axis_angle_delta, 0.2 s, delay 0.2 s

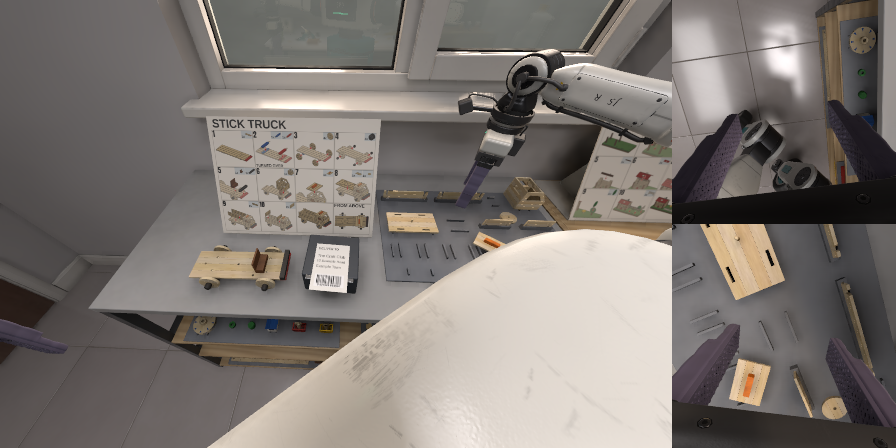R 322 -563 124, 0 1 -100, 42 -91 0, 87. L 380 280 147, -1 1 -100, 82 -57 -1, 86. Base. Head -33 49. Camera 136 -43 499, 55 -36 -75, -55 -84 0

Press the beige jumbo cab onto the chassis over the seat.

right position: -2.7 -11.5 0.3; rotation: -0.04 0.00 1.00 15.0
left position: 0.0 0.0 0.0; rotation: 0.95 0.32 -0.01 0.1
base: 0.0 0.0 0.0
